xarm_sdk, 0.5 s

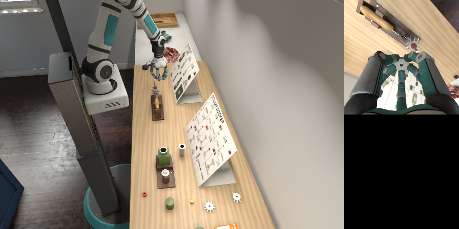R 427 229 207, 0 0 -100, 54 84 0, 30, tips 0 -22 147, 22 -7 146, 13 18 146, -14 19 147, -21 -7 146. Base. Camera 72 -1038 1059, 24 70 -67, 94 -34 -2
arm.set_servo_cartesian([426.8, 229.0, 207.5, -180.0, 0.3, 147.6])
arm.set_gripper_position(159)
arm.move_thumb(0.0, -22.4, 146.7)
arm.move_index(21.6, -6.9, 146.5)
arm.move_middle(13.1, 18.2, 146.5)
arm.move_ring(-13.7, 19.0, 146.6)
arm.move_little(-21.2, -6.7, 146.3)
base.move(0.0, 0.0, 0.0)

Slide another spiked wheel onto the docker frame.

arm.set_servo_cartesian([397.2, 267.4, 207.6, -180.1, -0.1, 147.6])
arm.set_gripper_position(79)
arm.move_thumb(0.0, -9.5, 140.0)
arm.move_index(5.2, -2.0, 138.0)
arm.move_middle(3.8, 5.2, 138.3)
arm.move_ring(-3.0, 3.6, 137.1)
arm.move_little(-4.9, -1.8, 138.0)
base.move(0.0, 0.1, 0.0)
